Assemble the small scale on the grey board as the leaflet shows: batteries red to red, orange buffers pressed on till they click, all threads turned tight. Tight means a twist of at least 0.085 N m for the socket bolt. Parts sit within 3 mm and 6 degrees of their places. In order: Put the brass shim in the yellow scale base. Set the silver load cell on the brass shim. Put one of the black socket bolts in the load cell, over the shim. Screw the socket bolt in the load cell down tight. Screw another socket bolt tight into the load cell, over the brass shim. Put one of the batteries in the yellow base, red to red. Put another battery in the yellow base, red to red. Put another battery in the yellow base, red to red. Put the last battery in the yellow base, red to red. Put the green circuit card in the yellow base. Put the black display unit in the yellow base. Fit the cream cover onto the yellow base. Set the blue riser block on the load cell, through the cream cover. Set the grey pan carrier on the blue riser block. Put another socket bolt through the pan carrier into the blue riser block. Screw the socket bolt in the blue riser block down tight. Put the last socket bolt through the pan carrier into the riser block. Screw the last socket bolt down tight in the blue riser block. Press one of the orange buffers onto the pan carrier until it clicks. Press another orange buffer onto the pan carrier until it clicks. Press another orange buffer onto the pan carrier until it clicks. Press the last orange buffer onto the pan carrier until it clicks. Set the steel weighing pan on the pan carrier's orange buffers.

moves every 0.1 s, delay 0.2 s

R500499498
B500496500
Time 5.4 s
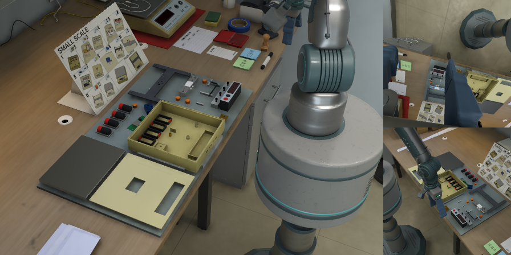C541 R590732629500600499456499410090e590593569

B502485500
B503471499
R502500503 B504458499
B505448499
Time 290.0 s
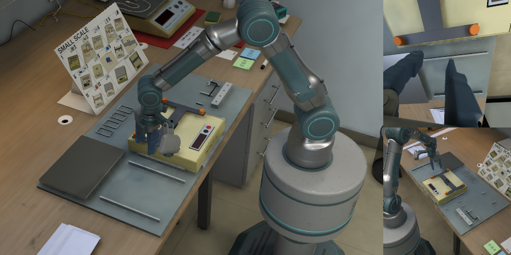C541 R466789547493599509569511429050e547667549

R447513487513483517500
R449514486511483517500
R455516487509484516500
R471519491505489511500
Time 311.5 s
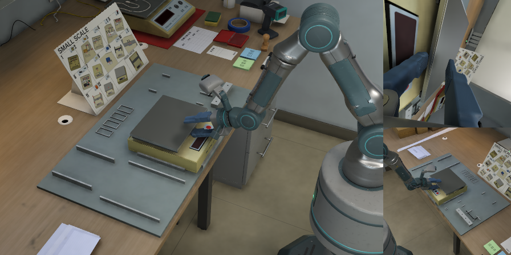C541 R502782581418544538460410518042e593667547

R512482495
R507488497
hold
hold
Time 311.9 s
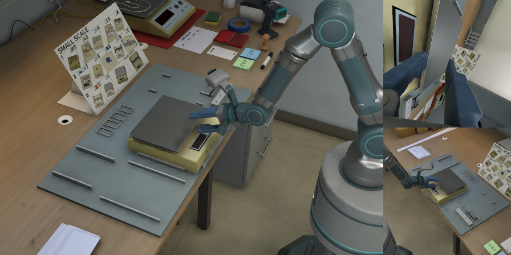C541 R506775579418543538460410518042e601662545

hold
hold
hold
R508488497
R516477493
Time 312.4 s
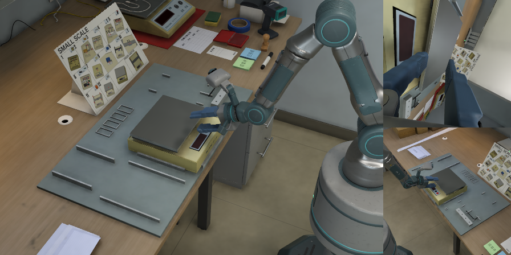C541 R506775579418543538460410518042e601662545

R523467490
R524465489
R521469490
R515478493
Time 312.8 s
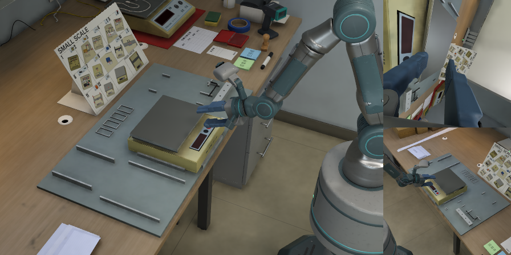C541 R514764576418543538461410518042e617655541

R508489497
hold
hold
hold
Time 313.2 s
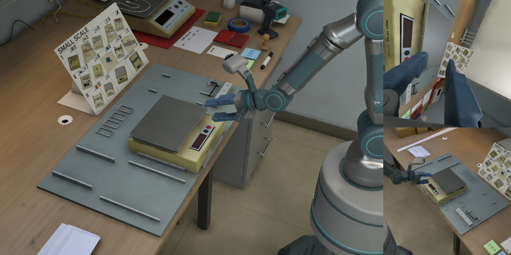C541 R518758574418543538460410518042e625652538

hold
hold
hold
hold
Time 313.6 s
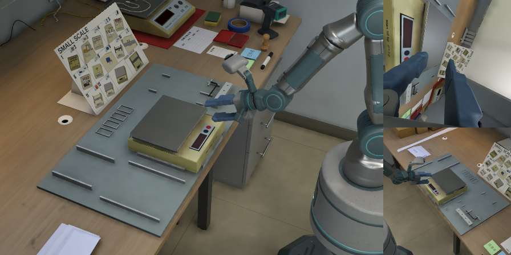C541 R518758574418543538460410518042e625652538

hold
hold
hold
hold
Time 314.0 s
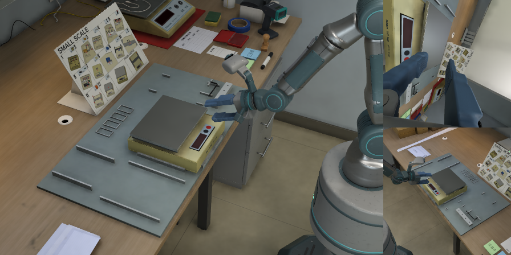C541 R518758574418543538460410518042e625652538

done
